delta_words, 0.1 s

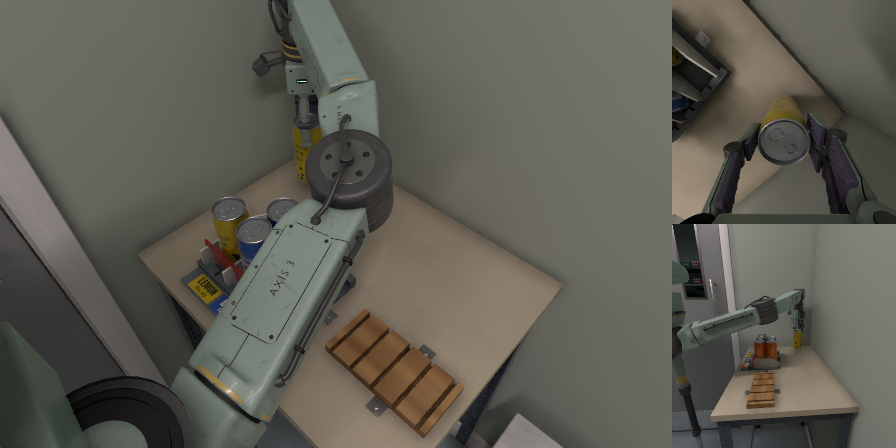R -61 508 740, 0 100 0, 0 0 100, 57. Base. Camera 645, -1 72 69, 100 1 0

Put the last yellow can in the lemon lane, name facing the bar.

R left 3 up 26 near 8 tipaway 0 close 10 B500500500
